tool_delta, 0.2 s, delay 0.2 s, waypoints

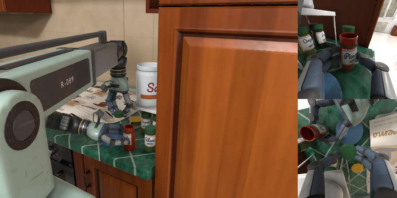R -109 356 830, 1 100 0, -80 1 60, 31, tips 0 -23 145, 12 27 146, -12 23 146. L -72 418 736, 97 18 -13, -13 0 -99, 35, tips 0 26 145, 12 -25 146, -12 -25 146. Camera 461, 0 34 94, 100 -1 0

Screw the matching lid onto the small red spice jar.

R526449477498501395485t500522491i500481494m500484495 L497501500500499500485t500478491i500519494m500519494
